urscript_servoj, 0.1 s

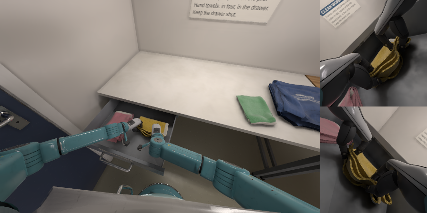R joints 35 1 -76 75 -23 -67 81, 460 61 705, 23 2 -97, 97 6 24, 5, tips 15 29 125, 21 50 125, 5 49 126. L joints 37 45 -71 91 12 -20 44, 486 174 705, 20 -13 -97, -82 53 -24, 5, tips 17 -33 125, 22 -52 126, 7 -53 126. Torso joints 299. Base. Head 5 50. Camera 147 7 1350, 64 6 -76, 9 -100 0
servoj([0.6105, 0.0126, -1.3314, 1.3104, -0.4080, -1.1759, 1.4162]) # right
rq_move(241) # right
set_thumb([0.015, 0.029, 0.125]) # right
set_index([0.021, 0.050, 0.125]) # right
set_middle([0.005, 0.049, 0.126]) # right
servoj([0.6501, 0.7867, -1.2329, 1.5855, 0.2030, -0.3459, 0.7643]) # left
rq_move(242) # left
set_thumb([0.017, -0.033, 0.125]) # left
set_index([0.022, -0.052, 0.126]) # left
set_middle([0.007, -0.053, 0.126]) # left
set_torso([0.299])
set_base([0.000, 0.000, 0.0000])
set_head([0.0876, 0.8717])

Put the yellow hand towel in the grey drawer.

servoj([0.6324, 0.0139, -1.3511, 1.2715, -0.4220, -1.1511, 1.4625]) # right
rq_move(255) # right
set_thumb([0.020, 0.072, 0.105]) # right
set_index([0.018, 0.025, 0.112]) # right
set_middle([0.005, 0.034, 0.118]) # right
servoj([0.6568, 0.7595, -1.2276, 1.5308, 0.1963, -0.3088, 0.7585]) # left
rq_move(254) # left
set_thumb([0.020, -0.074, 0.105]) # left
set_index([0.018, -0.025, 0.112]) # left
set_middle([0.005, -0.039, 0.118]) # left
set_base([0.000, 0.000, -0.0003])
